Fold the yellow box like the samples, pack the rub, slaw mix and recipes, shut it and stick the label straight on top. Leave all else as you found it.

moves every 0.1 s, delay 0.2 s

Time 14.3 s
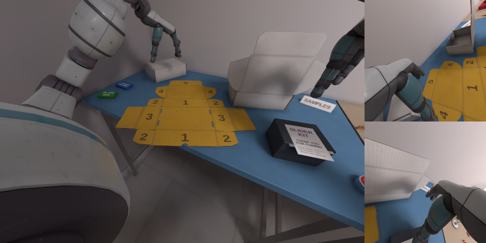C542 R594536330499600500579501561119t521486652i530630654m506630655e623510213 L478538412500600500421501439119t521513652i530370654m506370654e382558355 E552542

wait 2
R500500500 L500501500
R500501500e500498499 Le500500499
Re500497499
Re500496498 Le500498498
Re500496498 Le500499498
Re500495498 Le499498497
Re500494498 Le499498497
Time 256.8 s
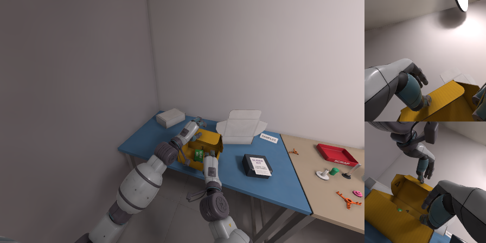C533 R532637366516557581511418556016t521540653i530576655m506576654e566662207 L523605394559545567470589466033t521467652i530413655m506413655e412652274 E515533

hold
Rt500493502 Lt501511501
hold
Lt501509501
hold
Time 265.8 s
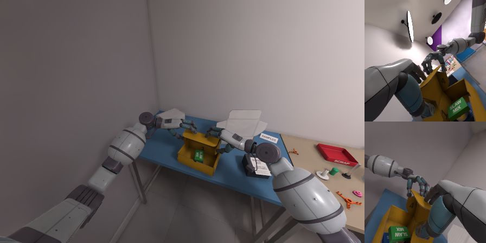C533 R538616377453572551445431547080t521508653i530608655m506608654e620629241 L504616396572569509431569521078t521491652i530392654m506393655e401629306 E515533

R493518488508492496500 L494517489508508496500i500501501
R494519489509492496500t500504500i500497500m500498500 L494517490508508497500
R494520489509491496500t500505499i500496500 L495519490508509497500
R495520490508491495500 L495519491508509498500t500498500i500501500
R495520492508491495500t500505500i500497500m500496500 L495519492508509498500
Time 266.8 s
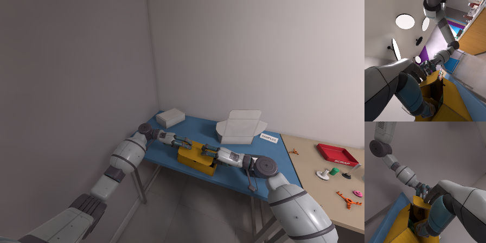C533 R533631366448563558428431510070t522514653i530601655m505606654e613639231 L499631386581558505449567554078t522492653i530393655m505393655e404635301 E515533

Lt499498501m501500500
Rt499500500 Lt499498500i500499500
Ri500501500 Lt499498500
hold
R501500501498501500500 L500500500499500502500m499500500e495496503
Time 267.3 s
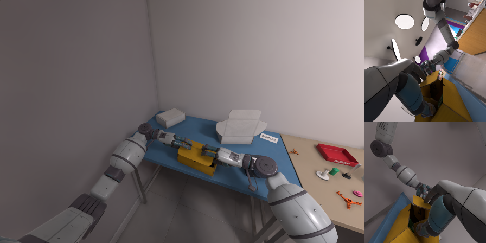C533 R533631366448564557428432510070t521513653i530601655m505606654e613639231 L499631386581558505449567554078t521491654i530393654m506392655e404635301 E515533

R502499500493502499500t500499500 L499498501495500507500
R504497499487504497500 L498496502492499513500
R505497499484505496500m500497500 L498496502490499515500
R505498498484505497500 L498497501490499515500
R504498498484505497500 L498497502490499515500t501500500
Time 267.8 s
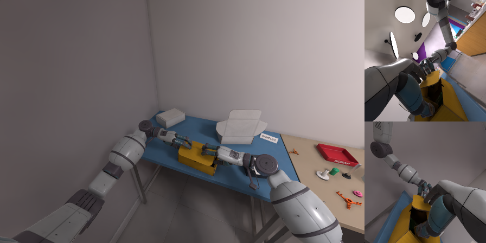C533 R534630366452571551427435521072t521511653i530602655m505606654e617635233 L498630387574568501441564549078t521491653i530392655m505392655e402631303 E515533

R504497498484505497500 L498496503490499515500t501501500
R504496499484505497500t500498500i500504500m501500500 L498496502490499515500
R503499497485505497500t500497500i500505500m500502500 L498499501491499516500t500501500
R501501496486506495500m500501500 L498499500493497516500
R498506494488506492500i500502500 L497502497495496516500
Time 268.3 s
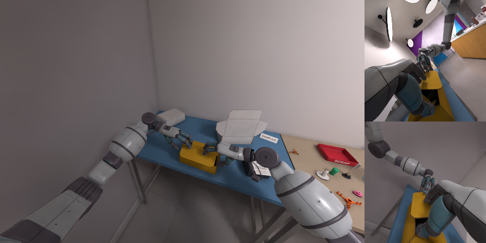C533 R537630364459585533427448543075t521511653i530604655m506607654e625626238 L497630387554583488424554537078t522491653i530392655m505392655e399623311 E515533

R495509493489507490500 L497507492499494515500
R493510492491507490500m500498500 L497510489503493514500
R493510492492508490500m500497500 L496511488505492513500
R494505494493509491500e500495509 L498507489504491511500
R497490500496513495500m500497500 L501491497502487506500
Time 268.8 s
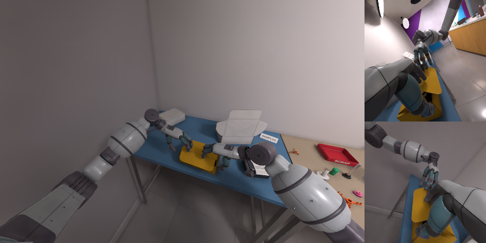C533 R535634360474595520427467560079t521509653i530607655m506609654e628621243 L494633384531595490410533528078t521491653i530392655m505392655e394618313 E515533

R501475507500516499500 L505476505501483500500
R505470509502518501500 L506469509500482497500
R507472507502519501500 L505473510500482495500e489497495
R512477503500520500500 L502477512501482494500
R516483500499520500500 L498484514501482492500
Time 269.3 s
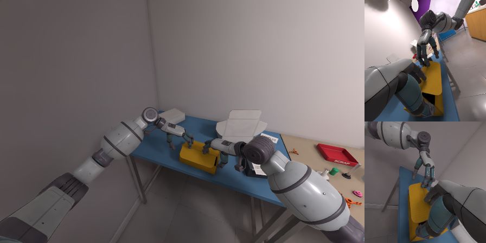C533 R536626362484596521443473578078t521509653i530607655m506606654e627620247 L495625385527596499404527505078t521491653i530392655m505392655e387616310 E515533

R518487498499519499500m500501500 L496487514501482492500
R518490497498519499500 L495489512501482493500
R517493499497519501500 L495490508501482495500
R515498500496519503500 L494493504501482497500
R511504501496518504500 L494495501500481500500
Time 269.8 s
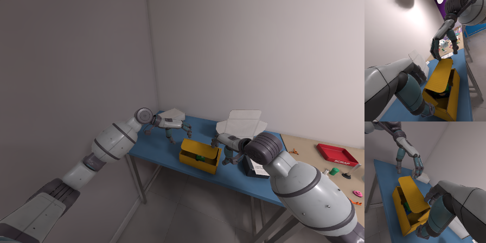C533 R543619361491597524469475592078t521509653i530607655m506607654e625622246 L495618391536593508410537478078t521491653i530392655m505392655e382617305 E515533

R510506503496517505500 L494496499500481501500
R509509503495517506500 L494496498500481501500
R509510503495517506500 L494496498499481501500
R508510503495517506500 L494495498499481502500
R509509504495518506500 L494495498499481502500
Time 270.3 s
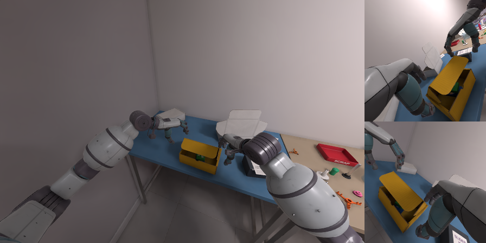C533 R550620362488598519504482598078t521509653i530607655m506607654e620627247 L491615392532593520423538448078t521491653i530392655m505392655e376618299 E515533

R509510504495518507500 L493497498499481502500
R509510503495517507500 L493496498499481502500
R509509503495517506500 L494496498499481503500
R509509503496517506500 L495496498499483502500
R508509504496518506500e487507505 L498498499500490502500
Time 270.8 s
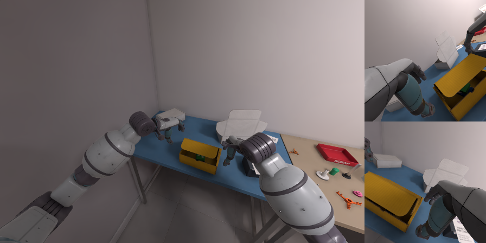C533 R554625364481597515535493593078t521509653i530607655m506607654e612633248 L487612392522594527444535425078t521491653i530392655m505392655e379623296 E515533

R507509503496516506500
R504504502497509503500 L500500500500500501500
hold
hold
hold
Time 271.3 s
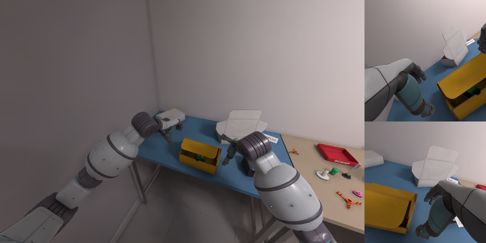C533 R557629365476596514556502583078t521509653i530607655m506607654e606636250 L486612391517594529453533418078t521491653i530392655m505392655e382625296 E515533

hold
R497505507500499500500t500501500m500499500 L513503498497498502500m501501500
R493511513500498500500t500504500i500496500m500496500 L527505495494496503500t500497500i500504500m501504500
R491515517500497500500t500507500i500492500m500492500 L535505493493496503500t500493500i500508500m500508500
R492515517500497500500t500510500i500490500m500495500 L531504492495497503500t500490500i500510500m500505500
